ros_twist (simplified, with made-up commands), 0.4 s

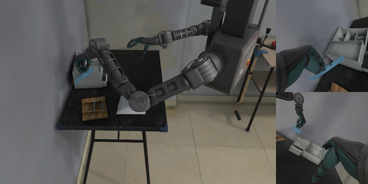R 585 17 927, 46 44 -77, 61 48 63, 96, tips 15 -12 123, 21 106 124, 4 106 125, -13 107 122. L 656 414 962, 7 7 -99, -100 -6 -7, 0, tips 15 -40 124, 20 -51 125, 5 -52 125, -13 -47 122. Base. Camera -271 1228 1737, 45 -65 -61, -82 -58 2

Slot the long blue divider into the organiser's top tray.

right_twist: {linear: {x: 0.000, y: 0.000, z: 0.000}, angular: {x: 0.00, y: 0.00, z: 0.00}}
right_gripper: {position: 0.096}
right_thumb: {thumb_x: 0.000, thumb_y: 0.000, thumb_z: 0.000}
right_index: {index_x: 0.000, index_y: 0.000, index_z: 0.000}
right_middle: {middle_x: 0.000, middle_y: 0.000, middle_z: 0.000}
right_ring: {ring_x: 0.000, ring_y: 0.000, ring_z: 0.000}
left_twist: {linear: {x: 0.056, y: -0.069, z: -0.001}, angular: {x: 0.00, y: 0.00, z: -0.68}}
left_gripper: {position: 0.000}
left_thumb: {thumb_x: 0.000, thumb_y: 0.000, thumb_z: 0.000}
left_index: {index_x: 0.000, index_y: 0.000, index_z: 0.000}
left_middle: {middle_x: 0.000, middle_y: 0.000, middle_z: 0.000}
left_ring: {ring_x: 0.000, ring_y: 0.000, ring_z: 0.000}
cmd_vel: {linear: {x: 0.000, y: 0.000}, angular: {z: 0.000}}
